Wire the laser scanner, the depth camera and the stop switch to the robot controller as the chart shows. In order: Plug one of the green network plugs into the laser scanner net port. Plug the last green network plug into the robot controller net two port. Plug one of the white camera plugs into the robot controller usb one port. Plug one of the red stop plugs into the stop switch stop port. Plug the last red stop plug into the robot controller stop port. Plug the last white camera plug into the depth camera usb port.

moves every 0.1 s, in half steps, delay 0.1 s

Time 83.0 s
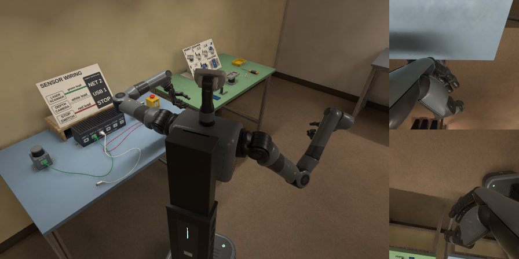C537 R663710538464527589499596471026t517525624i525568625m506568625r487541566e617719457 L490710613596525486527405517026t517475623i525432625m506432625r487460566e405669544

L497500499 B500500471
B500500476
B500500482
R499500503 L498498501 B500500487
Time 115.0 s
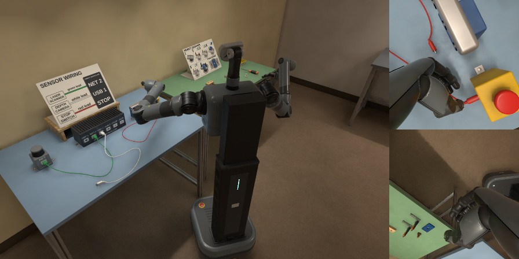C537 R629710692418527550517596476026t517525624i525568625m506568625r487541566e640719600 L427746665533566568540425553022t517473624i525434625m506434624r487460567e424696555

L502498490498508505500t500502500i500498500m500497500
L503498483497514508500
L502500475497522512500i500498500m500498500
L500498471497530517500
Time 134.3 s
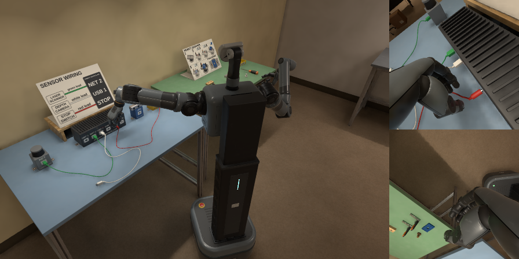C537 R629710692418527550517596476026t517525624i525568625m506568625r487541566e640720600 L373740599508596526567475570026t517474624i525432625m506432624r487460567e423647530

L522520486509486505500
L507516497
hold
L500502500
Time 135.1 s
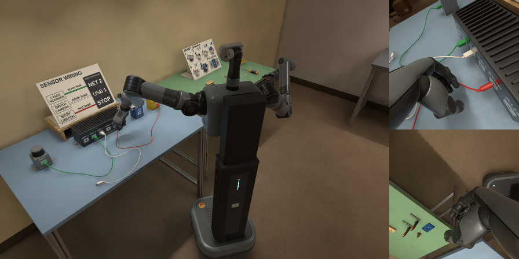C537 R629710692418527550517596476026t517525624i525568625m506568625r487541566e640720600 L379743595501594533561473575026t517475624i525432625m506432624r487460567e426639531

L478500510503500501500
L470504516503500503500
L464510523504500505500
L463518526505498506500
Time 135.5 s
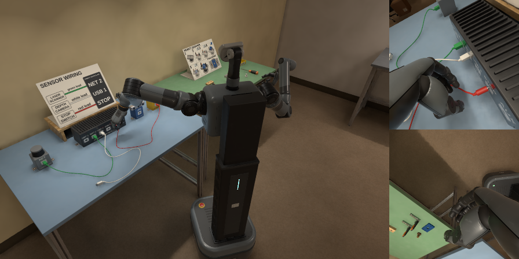C537 R629710692418527550517596476026t517525624i525568625m506568625r487541566e640720600 L375744597500594534561473574027t517475624i525432625m506432624r487460567e424643530

L468524526505500506500
L475530527505500506500
L483534525504500505500
L491532519
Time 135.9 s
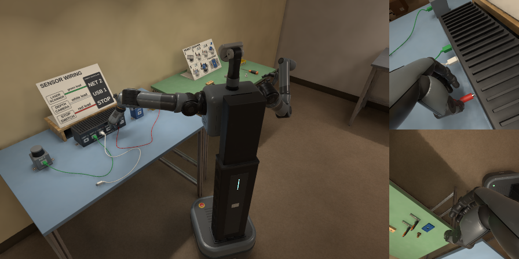C537 R629710692418527550517596476026t517525624i525568625m506568625r487541566e640720600 L368749603496593537562473574027t517475624i525432625m506432624r487460567e420657529

L497522512
L500512504
hold
hold
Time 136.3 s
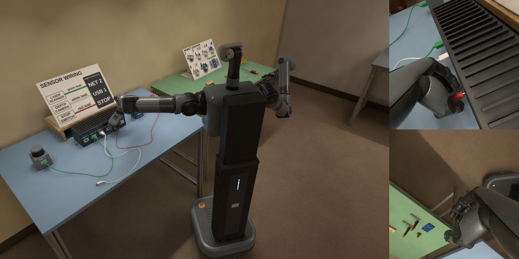C537 R629710692418527550517596476026t517525624i525568625m506568625r487541566e640720600 L367754606496592538562473573027t517475624i525432625m506432624r487460567e419665530

Lt500496500i500503500m500503500
Lt500494500i500505500m500505500
Lm500505500
L500500500t500495500i500505500m500505500
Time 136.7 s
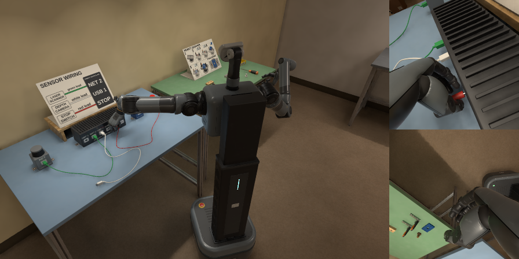C537 R629710692418527550517596476026t517525624i525568625m506568625r487541566e640720600 L367754606496592538562473573021t517472624i525434625m506435625r487460567e419665530

Lt500501500i500505500m500505500
Lt500501500i500505500m500505500
Li499505500m500505500
Li499505500m500505500
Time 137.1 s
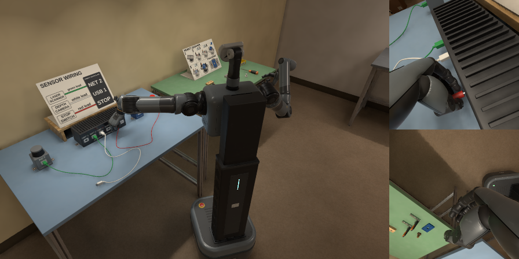C537 R629710692418527550517596476026t517525624i525568625m506568625r487541566e640720600 L367754606495592538562473573014t517471624i525440625m506441625r487460567e419665530

Li499506500m500505500
Lt500497500m500501500
L501502502t502482495i499507497m500506496r500500499
Lt504467487i499513493m500513492r500500497
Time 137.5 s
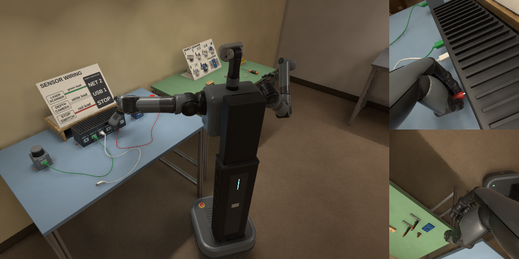C537 R629710692418527550517596476026t517525624i525568625m506568625r487541566e640720600 L367754606495592538562473574011t517472624i524445625m506445625r487460567e419665530

Lt506458479i499519490m500518489
Lt505461480r500500497
Lt506461480i498520490m500518489r500500497
Lm500519489r500500497
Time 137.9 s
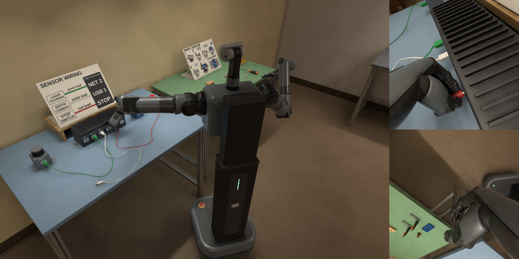C537 R629710692418527550517596476026t517525624i525568625m506568625r487541566e640720600 L367754606496592538562473573006t516468623i524445624m506445624r487460564e419666530

Lr500500497
L497500499493500494500
L496498502488500488500r500499497
L495498504491500491500
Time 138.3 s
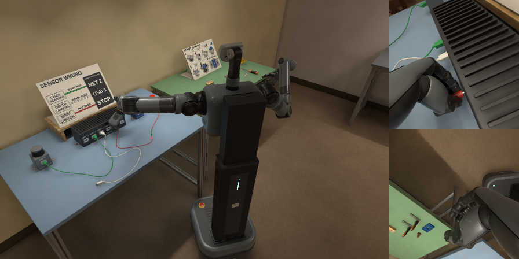C537 R629710692418527550517596476026t517525624i525568625m506568625r487541566e640720600 L367754606497593536562473574006t516468623i524446624m506445624r487460560e419667531

L494500505
L492500506r500499498
L490500507
L487500510
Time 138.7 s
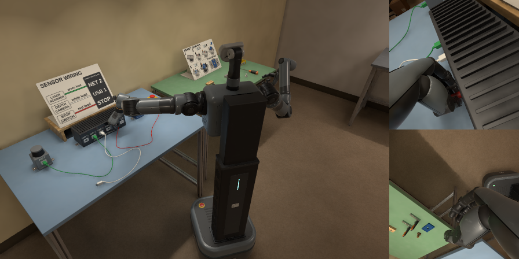C537 R629710692418527550516596476026t517525624i525568625m506568625r487541566e640720600 L367754606501595533561473575006t515467623i524446624m506445624r487458557e418670533

L485500511
L486498513
L484498514t510462481r500499500
R496500502 L485500516
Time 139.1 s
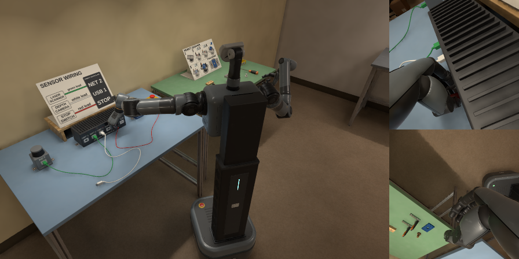C537 R629710692418527550516596476026t517525624i525568625m506568625r487541566e640720600 L366754606501595532561474575006t513467623i524446624m506444625r486458556e418671533

Lt509462481
hold
hold
L494498507
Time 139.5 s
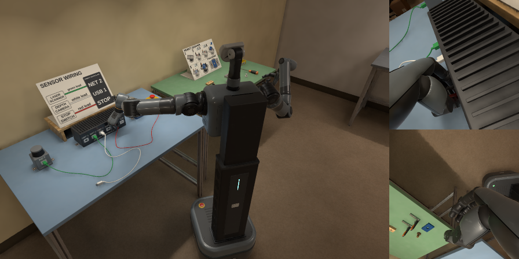C537 R629710692418527550516596476026t517525624i525568625m506568625r487541566e640720600 L366754607501595532561474575005t511467622i524446624m506444625r486457556e418672534

L499498503
L502498499
R499500503 L504498498
L504498498
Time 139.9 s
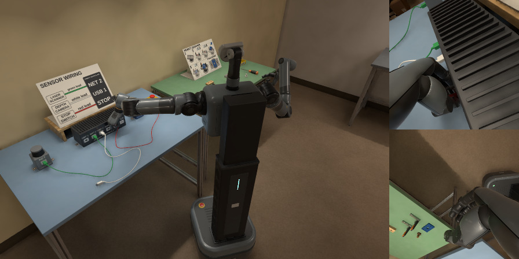C537 R629710692418527550517596476026t517525624i525568625m506568625r487541566e640720600 L366754607501595533561474575005t511466622i524446624m506444625r486457556e418670533

R500500500
hold
R500500500 L502500499
Lt507471488i499516493m500515491
R500500500 L500500500498500501500t502490497i500505498m500505497
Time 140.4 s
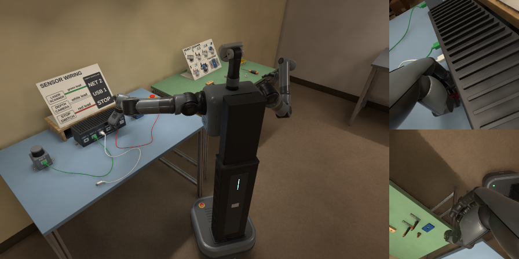C537 R629710692418527550517596476026t517525624i525568625m506568625r487541566e640720600 L366754607501594533561473575005t512466622i524445624m506445625r486457556e418669533

L500500500495500502500t500501500i500499500m500499500
R502500499 L499500503t500501500i500499500m500499500
L501498502t500501500i500498500m500499500
L501492497t500501500i500498500m500498500
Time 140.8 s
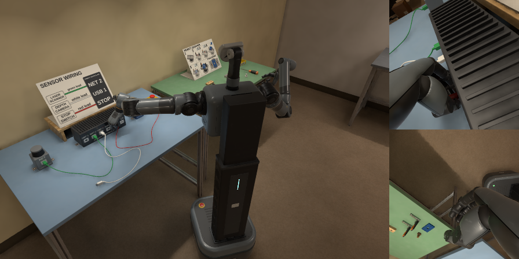C537 R629710692418527550517596476026t517525624i525568625m506568625r487541566e640720600 L366754607500595531561476576010t512469623i524443625m506442625r486457556e418671533

L502484495t501504500i501493500m500493500r500501502
L504474489t503507500i501492500m500490499r500501505
L506466484t504505500m500493499r500501505
L510460478t503500501m500498500r500501505
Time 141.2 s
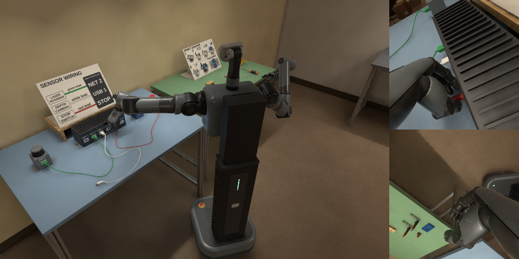C537 R629710692418527550517596476026t517525624i525568625m506568625r487541566e640720600 L367750605499595531561476576023t514474623i525436625m506434625r487458560e419667532

L515456475r500501505
L511472482t501498500i500499500r500501504
L504490494500500500500t501499500r500501503
L500500500
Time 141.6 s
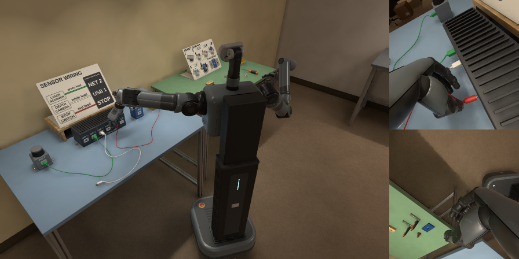C537 R629710692418527550517596476026t517525624i525568625m506568625r487541566e640720600 L369743601499595531561476576023t516473624i525434625m506434625r487459565e421654530

hold
Lt500502500i500498500m500498500
L496504502500502500500
L494510507
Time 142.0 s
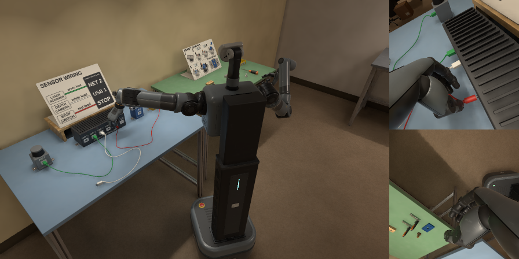C537 R629710692418527550517596476026t517525624i525568625m506568625r487541566e640720600 L369743601499595531561476575024t517474624i525433625m506433625r487460566e421654530

L492518510502504499500
L491524513503508497500
L492528512503508497500
L496528511502506499500
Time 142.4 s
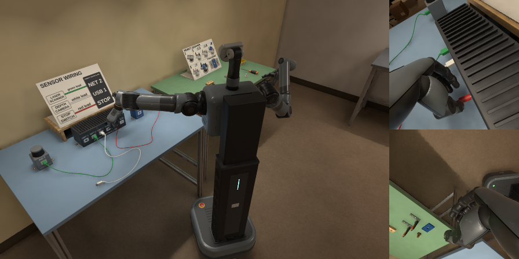C537 R629710692418527550517596476026t517525624i525568625m506568625r487541566e640720600 L367747604502595532564474572027t516475624i525432625m506432625r487460566e420660530

L500524509
L502520508
L501512506
L501504502
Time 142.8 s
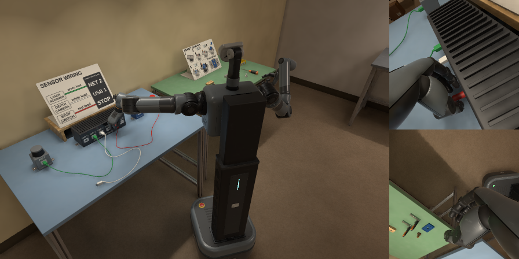C537 R629710692418527550517596476026t517525624i525568625m506568625r487541566e640720600 L367752606503595532565474571027t516475624i525432625m506432625r487460566e419666531

hold
Lt500496500i500503500m500504500
L500500500t500494500i500505500m500506500
Lm500506500
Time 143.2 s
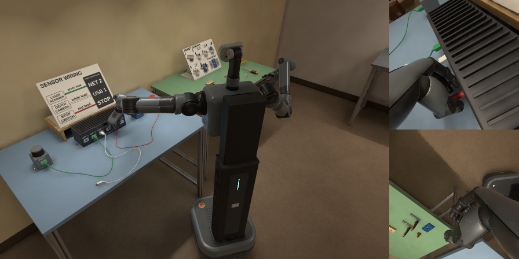C537 R629710692418527550517596476026t517525624i525568625m506568625r487541566e640720600 L367752606503595532565474571023t516473624i525433625m506434625r487460566e419666531

Lt500495500i500505500m500506500
L499500498t500496500i500505500m500506500
Lt500501500i500505500m500506500
Li499505500
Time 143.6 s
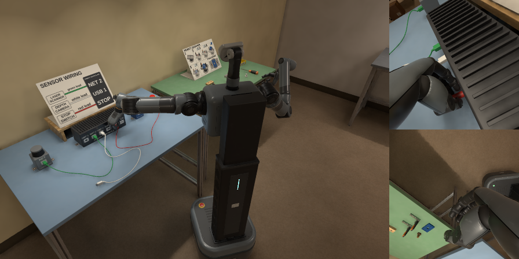C537 R629710692418527550517596476026t517525624i525568625m506568625r487541566e640720600 L367752606503595532565474571012t516469624i525440625m506441625r487460566e419667531

Li499505500m500501499
Li499506500
Lt500497500i500503500m500502499
R500500500 L501500502t502483495i499507497m500509496r500500499
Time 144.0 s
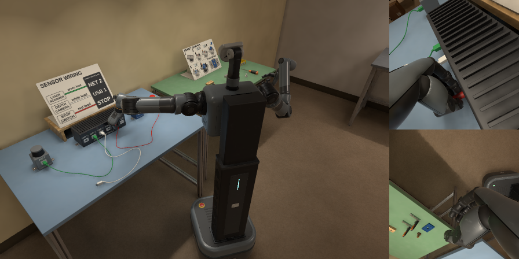C537 R629710692418527550517596476026t517525624i525568625m506568625r487541566e640720600 L367752605503595532565474571011t516471624i524445625m506443625r487460566e419666531

Lt504468487i499514493m500516492r500500497
Lt506460480i498519490m500520489
L500502500r500500497
Li498519491m500520489r500500497
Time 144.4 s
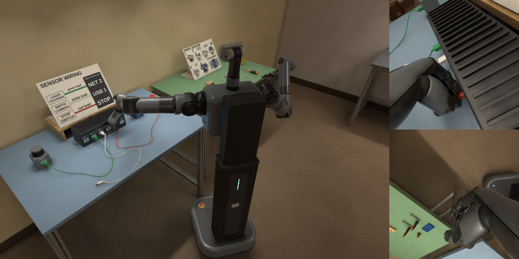C537 R629710692418527550517596476026t517525624i525568625m506568625r487541566e640720600 L367752606503595532565474571005t516467623i524446624m506445624r487460564e419667531

Lr500500497
Li498519490m500520488r500500497
L501502502500494500500
L503502501500488500500r500499497
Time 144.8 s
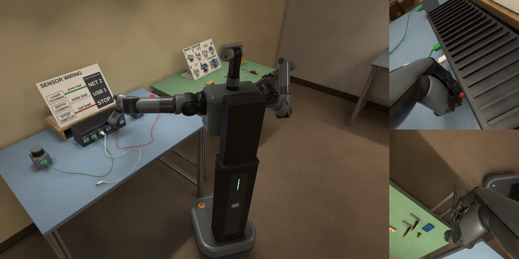C537 R629710692418527550517596476026t517525624i525568625m506568625r487541566e640720600 L367752606502595533565474571005t516467623i524446624m506445625r487460560e419667531

L501502502
hold
Lr500499499
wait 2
L497502503
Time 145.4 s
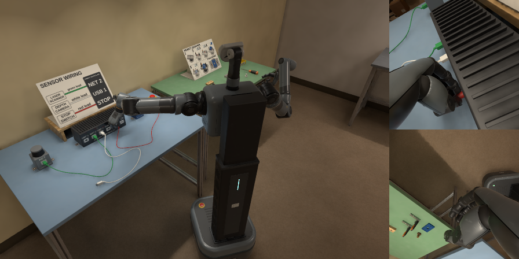C537 R629710692418527550517596476026t517525624i525568625m506568625r487541566e640720600 L367753606501594533561474574005t516467623i524447624m506445625r487458557e419668532

L494502505499498498500
L492502506
L491502509
L490502511
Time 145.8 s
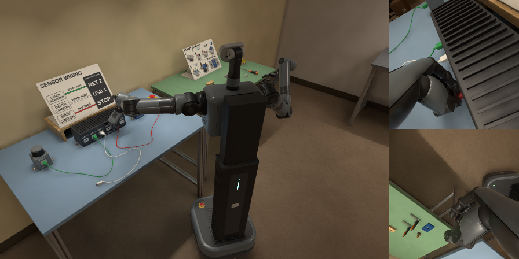C537 R629710692418527550516596476026t517525624i525568625m506568625r487541566e640720600 L367753606501595532561474575005t515467623i524447624m506445625r487458557e418669532

L486502513503500501500i499517492m500521487r500499499
L484502514
L485502516
L491502513
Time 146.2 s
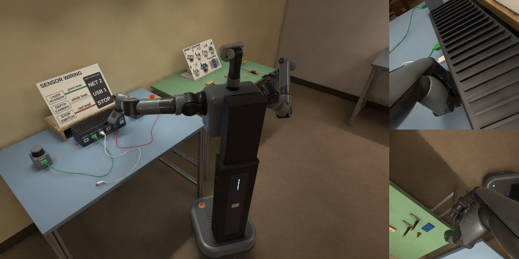C537 R629710692418527550516596476026t517525624i525568625m506568625r487541566e640720600 L366753607501595533561473575004t514467623i524448624m506445625r486457556e418670533

R496500502 L491502513
hold
Lt510462481m500522487
hold
L497504508
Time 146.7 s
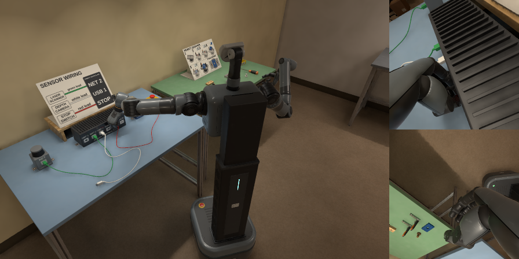C537 R629710692418527550516596476026t517525624i525568625m506568625r487541566e640720600 L366752607502595532560473575004t514467623i524448624m506445625r486457556e418671533

L502504504
L504504498
L505504498500500500500
L506504499
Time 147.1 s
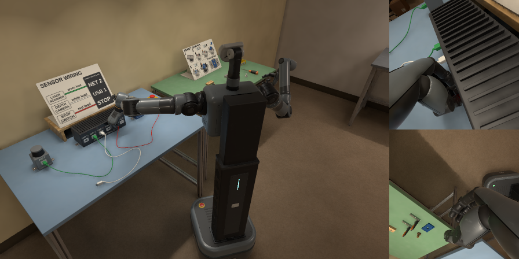C537 R629710692418527550517596476026t517525624i525568625m506568625r487541566e640720600 L366752607501594533561473575004t515467623i524447624m506445625r486457556e418669532

hold
R498500501 L504504498
hold
Lt506471488i499513494m500516490
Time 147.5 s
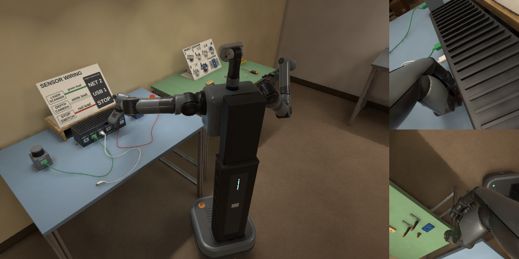C537 R629710692418527550517596476026t517525624i525568625m506568625r487541566e640720600 L366752607501594533561473575004t516467623i524447624m506446625r486457556e419669532

L502504499496500502500t502489497i500504498m500506497
R500500500 L501504502495500502500t500501500i500499500m500499500
L499502503496500502500i500499500
Lt500501500i500498500m500498500
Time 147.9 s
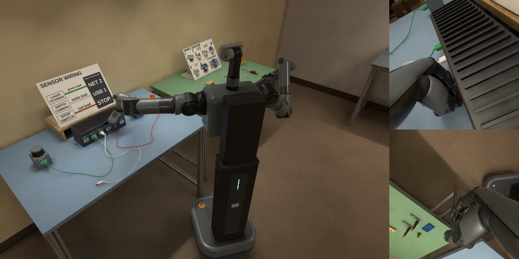C537 R629710692418527550517596476026t517525624i525568625m506568625r487541566e640720600 L366752607499595531561476575007t516469624i524446624m506445625r486457556e418670533

R500500500 L502496499t500501500i500498500m500498500
L503486497t501504499i501493500m500493499r500501502
L504474489t501506499i501490500m500491499r500501505
L506466484t501503500i501491501r500501505
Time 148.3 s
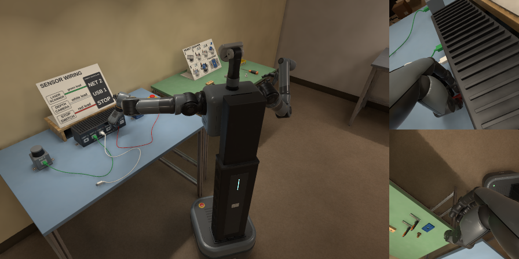C537 R628710692418527550517596476026t517525624i525568625m506568625r487541566e640720600 L367751606499595531561476575013t516471623i524443624m506441625r486457556e419668532

L512458477t500500501r500501505
L515458475t500498501r500501505
L510472482r500501505
L504490494
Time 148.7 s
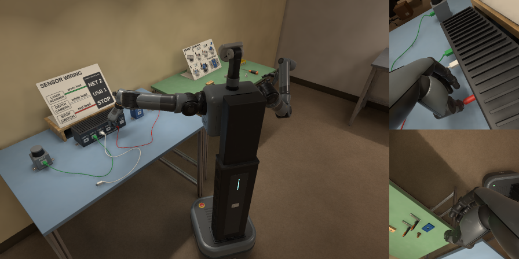C537 R629710692418527550517596476026t517525624i525568625m506568625r487541566e640720600 L369743602499595531561476575024t517474624i525434625m506434624r487459563e420656530

hold
hold
hold
hold
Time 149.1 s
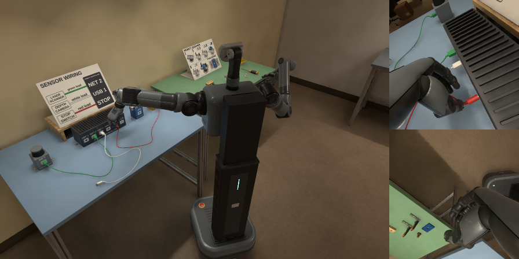C537 R629710692418527550517596476026t517525624i525568625m506568625r487541566e640720600 L369742601499595531561476575023t517473624i525434625m506434624r487460566e421653530

L501498482496494500500t500502500i500498500m500498501
L501498460493484499500
L502500433489476501500t500501500m500498500
L504500412485470500500
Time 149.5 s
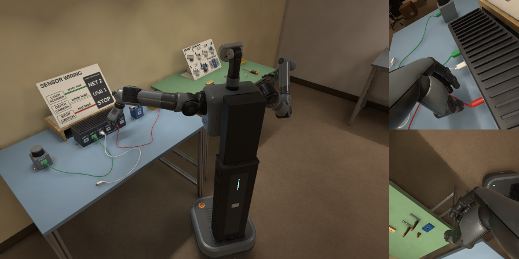C537 R629710692418527550517596476026t517525624i525568625m506568625r487541566e640720600 L369742597498596528557478579025t517474624i525433625m506433625r487460566e422651530

L504500399482466499500
L505500395484464499500
L504502393484464499500
L503504391482466499500
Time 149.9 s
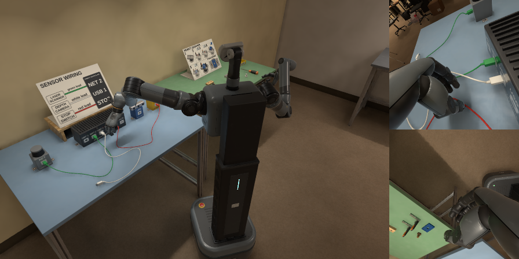C537 R629710692418527550517596476026t517525624i525568625m506568625r487541566e640720600 L370742576492598516536487593026t517474624i525432625m506432624r487460566e426640531

L504504393482466499500
L504504393484466499500
L502506394483466497500
L503508391481466498500
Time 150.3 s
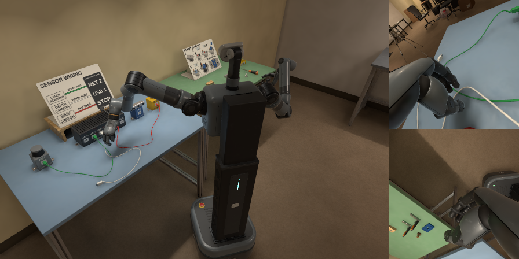C537 R629710692418527550517596476026t517525624i525568625m506568625r487541566e640720600 L371743552491600502511499599026t517474624i525432625m506432624r487460566e428634532

L504508393482466499500
L502510394482466499500
L502510394484466499500
L502512394484466499500
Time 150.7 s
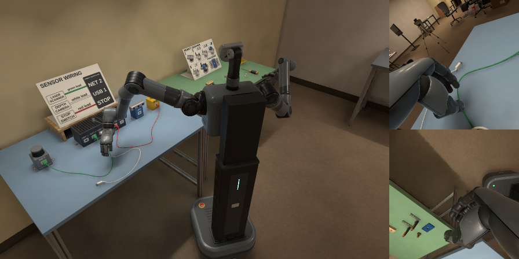C537 R629710692418527550517596476026t517525624i525568625m506568625r487541566e640720600 L371745528493599487485512598026t517474624i525432625m506432624r487460566e427636531

L501514396482466499500
L501518401482466499500
L502522403482464499500
L501526411485466500500
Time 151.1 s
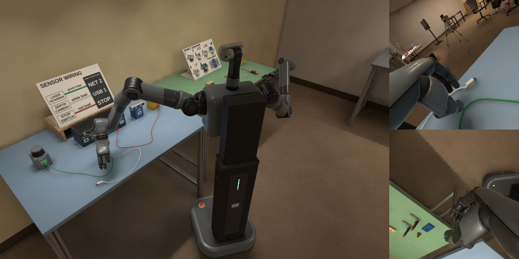C537 R629710692418527550517596476026t517525624i525568625m506568625r487541566e640720600 L372748505499597474461524589026t517474624i525432625m506432624r487460566e424643529

L501526434487474500500
L501522458489482501500
L500514480494490501500
hold
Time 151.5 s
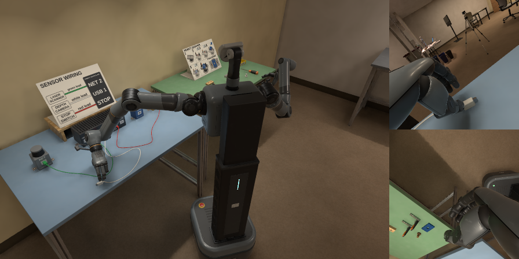C537 R628710692418527550517596476026t517525624i525568625m506568625r487541566e640720600 L372753490506594465444532576026t517474624i525432625m506432624r487460566e421655524

hold
hold
L499510503
L495520504
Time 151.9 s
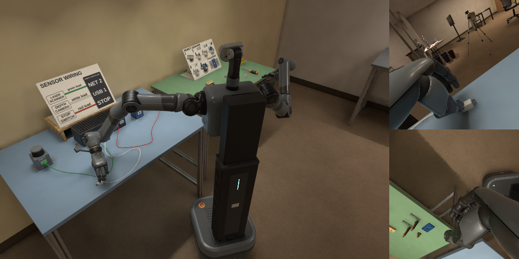C537 R629710692418527550517596476026t517525624i525568625m506568625r487541566e640720600 L372754489506593464443533575026t517474624i525432625m506432624r487460566e421657524

L494524505501498502500
L495524504
L496522502
L500520500
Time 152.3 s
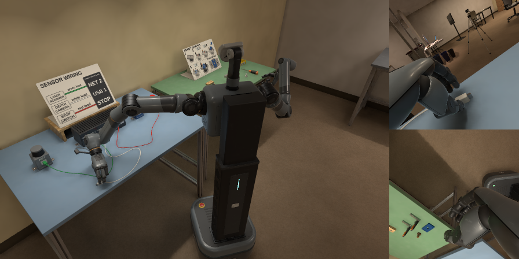C537 R629710692418527550517596476026t517525624i525568625m506568625r487541566e640720600 L371759490506593465442532575026t517474624i525432625m506432624r487460566e421662523

L500512500
Lt500501500
hold
Lt499498500i500504500m500503500
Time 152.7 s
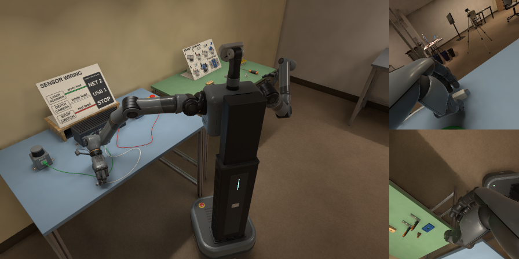C537 R629710692418527550517596476026t517525624i525568625m506568625r487541566e640720600 L371761491506593465442532575024t517473623i525432625m506432624r487460566e420664523

Lt499497500i499506500m500505500
Li499506500
Lt500497500i499506499m500505500
L502504499i499506500m500505500
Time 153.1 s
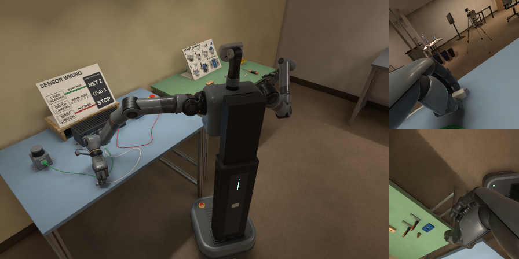C537 R629710692418527550517596476026t517525624i525568625m506568625r487541566e640720600 L371761491506593465442532575015t517469623i525438625m506436624r487460566e420664523

Lt500498501i499506500m500505500
Lt500502501i500499500m500505500
Li500499499m500505500
Lt501487496i499510497m500506497r500500499
